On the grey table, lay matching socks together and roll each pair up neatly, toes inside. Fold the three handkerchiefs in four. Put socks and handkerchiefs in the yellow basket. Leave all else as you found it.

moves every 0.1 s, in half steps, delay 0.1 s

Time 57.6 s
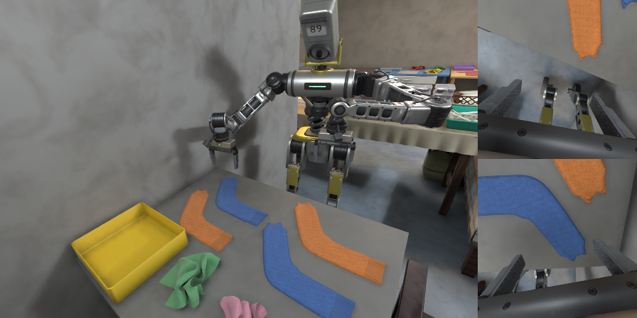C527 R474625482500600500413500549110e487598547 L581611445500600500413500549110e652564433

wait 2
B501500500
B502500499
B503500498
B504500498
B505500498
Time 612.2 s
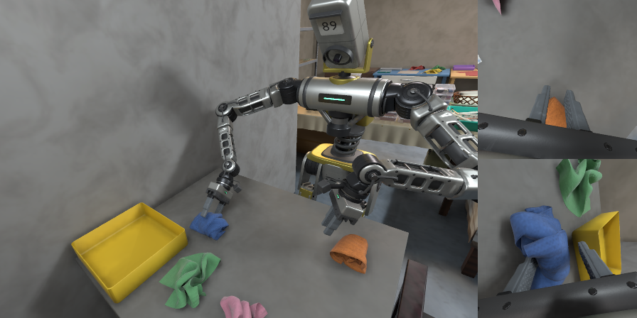C527 R459647419456561434462421452066e480572514 L553626375463593506515500599024e645588365

hold
hold
hold
hold
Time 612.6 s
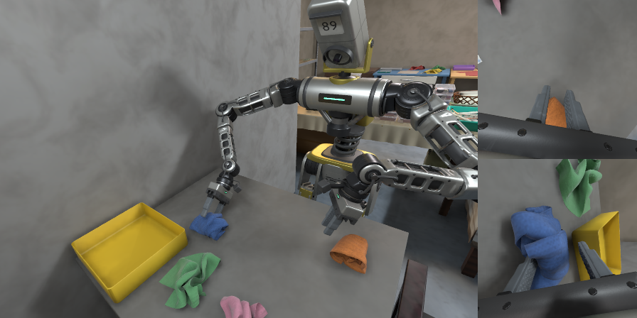C527 R459647419456561434462421452066e480572514 L553626375463593506515500599024e645588365

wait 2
R500500502
R507500509
R514500519
R527500535
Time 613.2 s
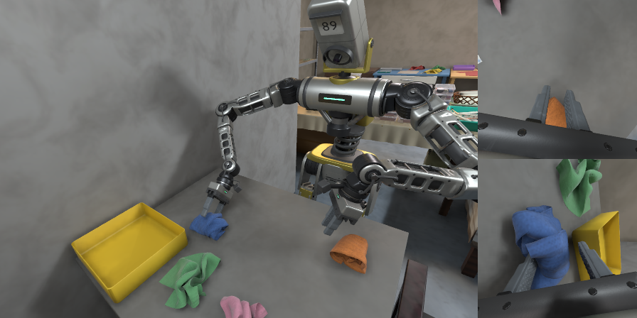C527 R459647419456561434462421452066e480572515 L553626375463593506515500599024e645588365

R539496548500498498500
R541482552507498493500
R537468548515500487500e497452534
R530458539518498484500
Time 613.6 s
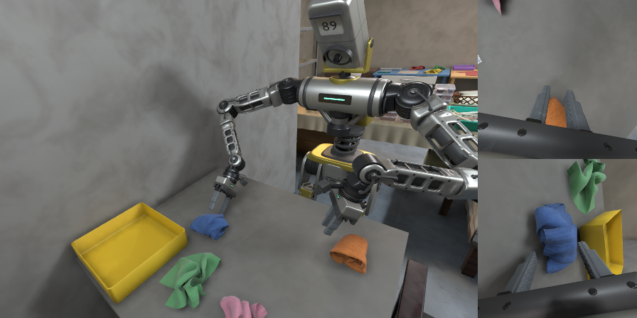C527 R466646427457562434461422451066e482570523 L553626375463593506515500599024e645588365

R525452535516494479500
R517450534514492477500
R509450529512492479500
R504462519508494483500
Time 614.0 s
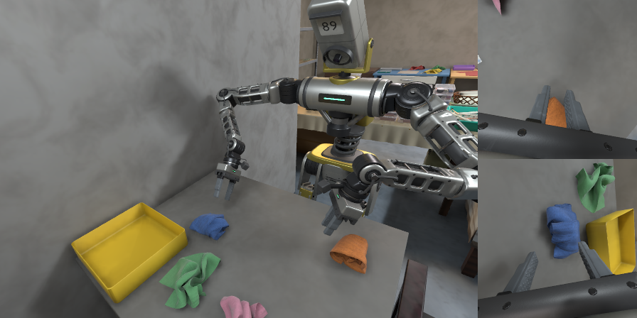C527 R472636437469576442452435440066e482558531 L553626375463593506515500599024e645588365

R501476510505496488500
R500488504
hold
hold
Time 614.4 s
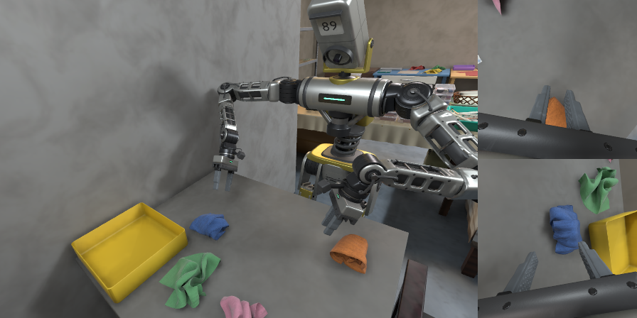C527 R472630440478580445449442436066e483554535 L553626375463593506515500599024e645588365

hold
R500506498500500502478
R501514494500502504500
R503524488499506506500
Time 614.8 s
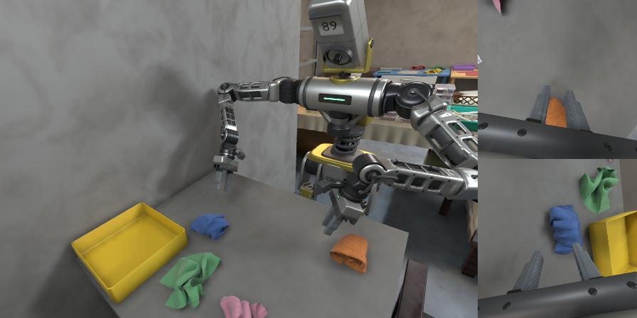C527 R473630439477580445449442436044e483554535 L553626375463593506515500599024e645588365

R504534482501510508500
R502538480501510510500
R500536480499510512500
R498536480499510510500
